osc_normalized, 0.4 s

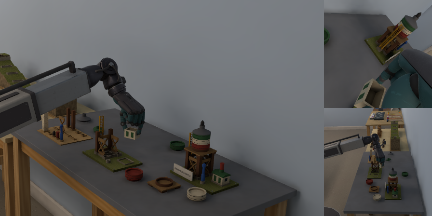R 741 -108 107, 1 1 -100, 28 -96 -1, 20, tips 15 17 122, 15 71 123, 7 32 70, -8 29 65, -17 31 57. Base. Camera -386 -1318 678, 69 66 -28, 70 -71 5

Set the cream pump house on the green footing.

[-0.263, -0.147, -0.160, 0.004, 0.001, -0.448, 0.90, 0.000, 0.000, 0.000, 0.000, 0.000, 0.000, 0.000, 0.000, 0.000, 0.000, 0.000, 0.000, 0.000, 0.000, 0.000, 0.000, 0.000, 0.000]
